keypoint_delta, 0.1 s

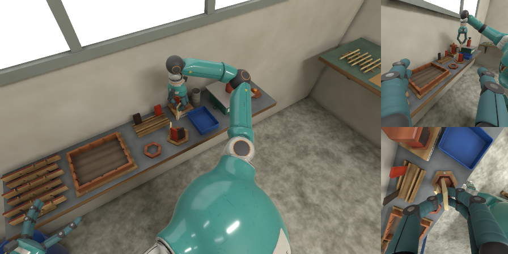R -57 731 706, 2 100 -1, 90 -2 -44, 1, tips 0 -9 144, 12 10 146, -12 10 146. L -420 686 199, 32 7 94, 94 4 -33, 126, tips 0 75 145, 12 -74 147, -12 -74 147. Base. Camera 937, 0 78 62, 100 0 0

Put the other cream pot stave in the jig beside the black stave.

R536511484507500495501499504t500528482i500475487m500475487 L500500500 B500500500
